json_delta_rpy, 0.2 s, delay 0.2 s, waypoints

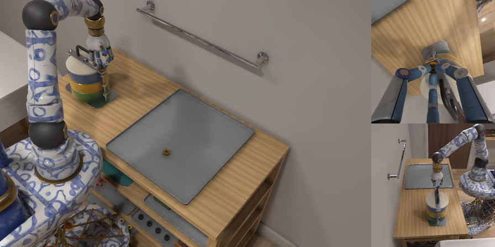R 463 223 207, 1 0 -100, -58 82 0, 12, tips 0 -14 146, 12 5 146, -13 7 147. Base. Camera -299 -773 1121, 57 41 -71, 63 -78 5

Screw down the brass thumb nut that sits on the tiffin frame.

{"arm": {"position": {"x": 0.0, "y": 0.0, "z": -4.0}, "rotation": {"roll": 0.5, "pitch": 0.2, "yaw": -52.7}, "thumb": {"thumb_x": 0.0, "thumb_y": 0.4, "thumb_z": -0.4}, "index": {"index_x": 0.6, "index_y": 2.2, "index_z": 1.2}, "middle": {"middle_x": 0.6, "middle_y": -0.8, "middle_z": 0.1}}, "base": {"forward": 0.1, "left": 0.4, "turn_left": 0.0}}
